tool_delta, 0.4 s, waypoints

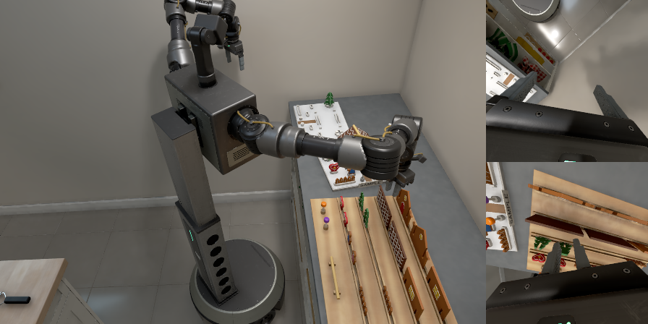R 451 1001 886, 0 100 -1, 46 -1 -89, 24. L -125 855 1701, 0 100 0, -57 0 82, 110. Base. Camera 1189, -7 67 74, 100 10 0

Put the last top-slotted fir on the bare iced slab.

R485455516501500439500 L500500500 B500500500
